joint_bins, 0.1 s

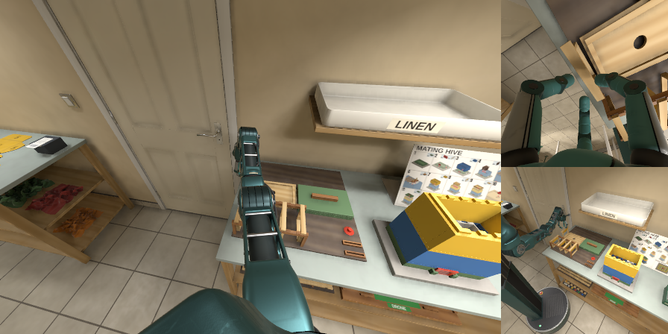R joints -60 66 42 9 -71 162, 395 567 987, 3 -4 -100, -22 -97 3, 36, tips 0 -27 153, 23 13 152, -23 13 153. Torso joints 641. Base. Head 55 42. Camera 78 69 1543, 43 61 -67, 82 -57 0

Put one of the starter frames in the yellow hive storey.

128 128 127 128 129 128 63 128 128 128 128 128 128 128 128 128 128 128 128 128 128 128
